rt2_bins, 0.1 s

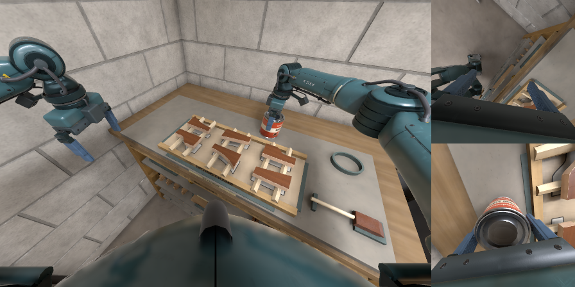R 633 -255 86, 1 0 -100, -86 51 0, 95. L 400 320 194, 0 0 -100, 99 -12 0, 110. Base. Head 0 46. Camera 110 0 483, 69 0 -72, 0 -100 0

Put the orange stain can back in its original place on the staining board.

0 128 127 128 128 129 128 8 128 128 128 128 128 128 0 128 128 128 128 128
